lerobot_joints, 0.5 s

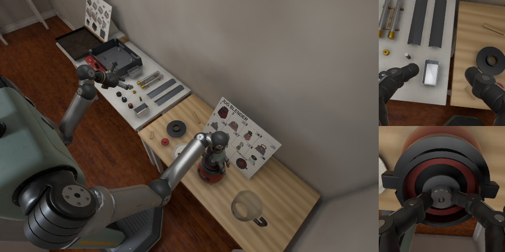R joints 30 7 -13 70 57 -104 33, 600 -283 169, 0 0 -100, 16 -99 0, 17, tips 0 -19 144, 23 78 145, 0 16 146, -23 82 144. L joints -2 7 1 138 38 -95 58, 508 309 375, 67 4 -74, 4 -100 -1, 53, tips 0 37 145, 23 -100 131, 0 -34 146, -23 -98 133. Torso joints 927. Base. Camera 234 -478 1131, 37 39 -84, 72 -69 0
{"right_j1.pos": 29.6, "right_j2.pos": 6.6, "right_j3.pos": -13.0, "right_j4.pos": 70.0, "right_j5.pos": 56.7, "right_j6.pos": -104.4, "right_j7.pos": 32.9, "right_grip.pos": 13, "right_thumb_x.pos": 0.0, "right_thumb_y.pos": -18.6, "right_thumb_z.pos": 144.2, "right_index_x.pos": 23.0, "right_index_y.pos": 77.6, "right_index_z.pos": 145.3, "right_middle_x.pos": 0.0, "right_middle_y.pos": 16.0, "right_middle_z.pos": 145.9, "right_ring_x.pos": -23.0, "right_ring_y.pos": 82.4, "right_ring_z.pos": 143.6, "left_j1.pos": -1.7, "left_j2.pos": 6.8, "left_j3.pos": 0.7, "left_j4.pos": 138.4, "left_j5.pos": 37.9, "left_j6.pos": -95.4, "left_j7.pos": 58.0, "left_grip.pos": 42, "left_thumb_x.pos": 0.0, "left_thumb_y.pos": 36.6, "left_thumb_z.pos": 144.8, "left_index_x.pos": 23.0, "left_index_y.pos": -100.0, "left_index_z.pos": 131.5, "left_middle_x.pos": 0.0, "left_middle_y.pos": -34.4, "left_middle_z.pos": 146.4, "left_ring_x.pos": -23.0, "left_ring_y.pos": -97.7, "left_ring_z.pos": 133.5, "t1.pos": 926.5, "forward.pos": 0.0, "left.pos": 0.0, "turn_left.pos": 0.0}

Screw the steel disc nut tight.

{"right_j1.pos": 32.4, "right_j2.pos": 7.2, "right_j3.pos": -16.8, "right_j4.pos": 65.6, "right_j5.pos": 69.8, "right_j6.pos": -105.8, "right_j7.pos": 54.1, "right_grip.pos": 2, "right_thumb_x.pos": 0.0, "right_thumb_y.pos": 2.9, "right_thumb_z.pos": 134.7, "right_index_x.pos": 23.0, "right_index_y.pos": 77.5, "right_index_z.pos": 145.4, "right_middle_x.pos": 0.0, "right_middle_y.pos": -13.0, "right_middle_z.pos": 130.9, "right_ring_x.pos": -23.0, "right_ring_y.pos": 82.9, "right_ring_z.pos": 143.4, "left_j1.pos": -1.7, "left_j2.pos": 6.9, "left_j3.pos": 0.7, "left_j4.pos": 138.4, "left_j5.pos": 37.9, "left_j6.pos": -95.4, "left_j7.pos": 58.1, "left_grip.pos": 43, "left_thumb_x.pos": 0.0, "left_thumb_y.pos": 36.7, "left_thumb_z.pos": 144.8, "left_index_x.pos": 23.0, "left_index_y.pos": -102.7, "left_index_z.pos": 128.8, "left_middle_x.pos": 0.0, "left_middle_y.pos": -34.2, "left_middle_z.pos": 146.5, "left_ring_x.pos": -23.0, "left_ring_y.pos": -102.3, "left_ring_z.pos": 128.8, "t1.pos": 926.4, "forward.pos": 0.2, "left.pos": -0.2, "turn_left.pos": 0.0}
